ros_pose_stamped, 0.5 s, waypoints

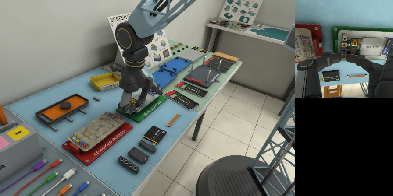R 696 -37 840, -7 -9 -99, -63 -77 12, 10, tips 0 -18 158, 30 120 161, 0 15 160, -30 121 160. Camera 740 554 1285, -12 -82 -56, -99 7 10
pose: {position: {x: 0.6957, y: -0.0374, z: 0.8398}, orientation: {x: 0.940, y: -0.335, z: -0.019, w: 0.057}}
gripper: {position: 0.0098}
thumb: {thumb_x: 0.0000, thumb_y: -0.0179, thumb_z: 0.1579}
index: {index_x: 0.0303, index_y: 0.1195, index_z: 0.1615}
middle: {middle_x: 0.0000, middle_y: 0.0152, middle_z: 0.1598}
ring: {ring_x: -0.0303, ring_y: 0.1209, ring_z: 0.1605}

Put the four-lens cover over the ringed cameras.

pose: {position: {x: 0.6968, y: -0.0288, z: 0.8630}, orientation: {x: 0.941, y: -0.335, z: -0.017, w: 0.053}}
gripper: {position: 0.0137}
thumb: {thumb_x: 0.0000, thumb_y: -0.0199, thumb_z: 0.1579}
index: {index_x: 0.0303, index_y: 0.1225, index_z: 0.1585}
middle: {middle_x: 0.0000, middle_y: 0.0172, middle_z: 0.1598}
ring: {ring_x: -0.0303, ring_y: 0.1229, ring_z: 0.1585}
